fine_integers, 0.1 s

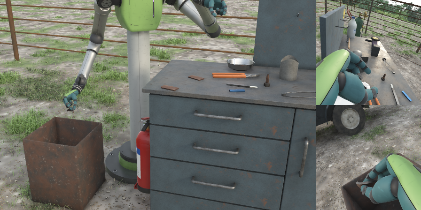R 185 -495 610, 77 5 -63, 9 -100 2, 0, tips 16 38 124, 17 54 125, 6 45 63, -10 43 56, -22 41 51. L 589 249 1181, 78 -25 -58, -43 -88 -20, 18, tips 15 -23 124, 15 -70 125, 7 -43 74, -10 -40 66, -21 -39 59. Camera 2200 -747 1409, -86 35 -37, 37 93 0
18456,-49457,60989,-28176,-1413,-13411,0,1584,3786,12397,1677,5360,12478,645,4540,6305,-1029,4296,5610,-2189,4140,5074,58874,24870,118101,26572,-7668,14288,1825,1478,-2349,12384,1533,-7022,12537,656,-4326,7393,-984,-4039,6586,-2099,-3941,5923

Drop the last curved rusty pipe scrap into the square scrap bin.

16194,-51223,56540,-28747,897,-13572,0,1762,4775,12083,1835,4493,12193,642,4514,6314,-1054,4284,5601,-2146,4142,5063,58887,24862,118094,26573,-7665,14286,1829,1491,-2336,12386,1474,-6949,12533,653,-4335,7413,-986,-4037,6589,-2073,-3943,5931
